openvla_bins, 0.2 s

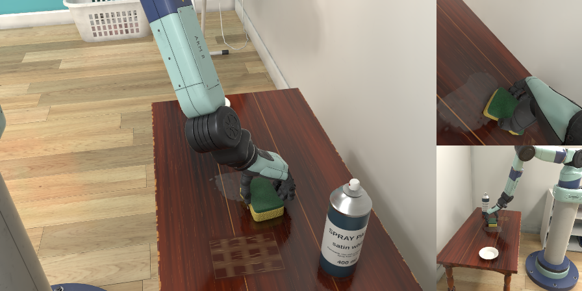R 96 102 902, 3 80 60, 92 -25 29, 49, tips 15 11 125, 21 75 126, 4 74 125, -13 71 122, -28 85 109. Camera 1095, -3 -80 -60

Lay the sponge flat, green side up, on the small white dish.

126 124 134 128 128 128 89 128 128 128 128 128 128 128 128 128 128 128 128 128 128 128
